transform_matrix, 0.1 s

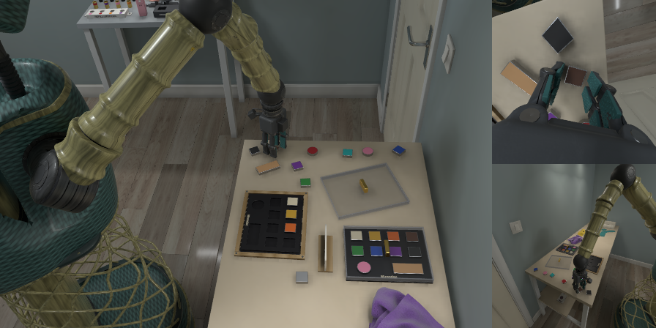R 711 -83 24, 0 0 -100, 91 40 0, 45. Base. Camera 132 -1164 1136, 28 66 -69, 88 -47 -9
matrix: -0.404 0.915 -0.003 0.711 0.915 0.404 0.002 -0.083 0.003 -0.002 -1.000 0.024; gripper: 0.045
base: 0.000 0.000 0.000

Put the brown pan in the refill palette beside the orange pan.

matrix: -0.412 0.911 -0.004 0.711 0.911 0.412 0.002 -0.083 0.004 -0.002 -1.000 0.024; gripper: 0.027
